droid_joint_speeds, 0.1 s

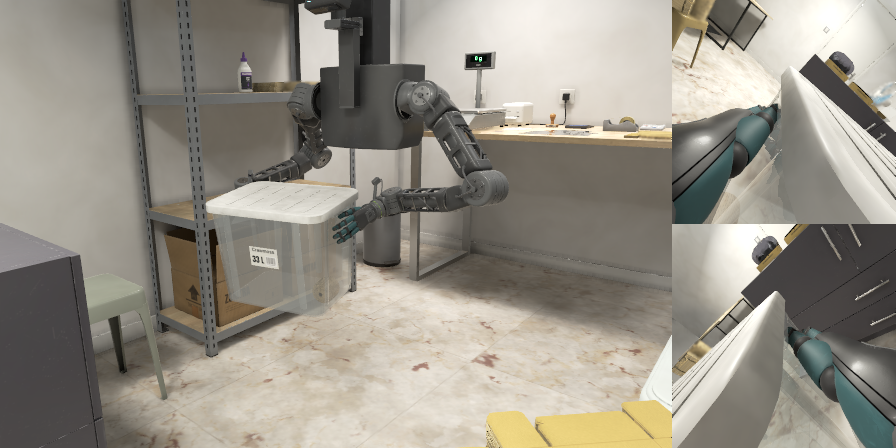R joints -50 20 27 118 112 -56 -10, 275 -289 691, 9 95 -29, 99 -13 -11, 28, tips 50 105 76, 28 142 97, 4 154 102, -18 145 98. L joints 17 46 -108 130 110 76 -1, 216 9 689, 44 -85 -30, -86 -49 12, 28, tips 47 -106 75, 26 -144 96, 4 -153 101, -18 -145 98. Torso joints 192. Base. Camera 1520 1027 1101, -77 -59 -24, -61 79 -2

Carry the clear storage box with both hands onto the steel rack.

[0.02, 0.00, -0.02, -0.03, -0.01, 0.00, -0.02, 0.52, 0.000, 0.000, 0.000, 0.000, 0.000, 0.000, 0.000, 0.000, 0.000, 0.000, 0.000, 0.000, 0.01, -0.01, 0.00, -0.04, 0.00, -0.01, 0.03, 0.54, 0.000, 0.000, 0.000, 0.000, 0.000, 0.000, 0.000, 0.000, 0.000, 0.000, 0.000, 0.000, 0.095, 0.000, 0.000, 0.00]
